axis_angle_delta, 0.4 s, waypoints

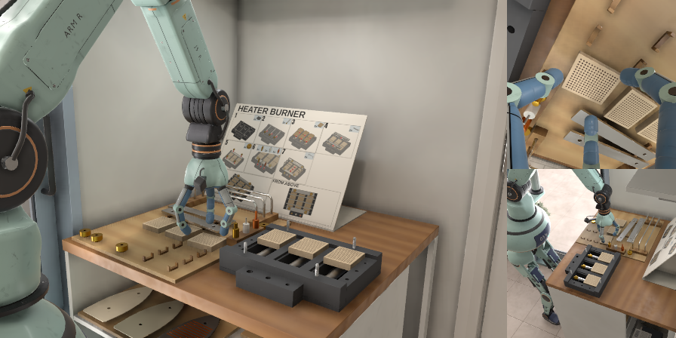R 442 67 54, 0 0 -100, -9 100 0, 70, tips 0 -43 147, 38 22 147, -38 21 146. Base. Camera -246 -577 405, 77 59 -24, 61 -79 2

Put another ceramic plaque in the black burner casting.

position: 0.1 0.0 -2.7; rotation: -0.12 -0.59 -0.80 0.7; gripper: 7.0; thumb: 0.0 0.1 -0.1; index: 0.0 0.0 -0.1; middle: 0.0 0.0 0.0
base: 0.1 0.0 0.0
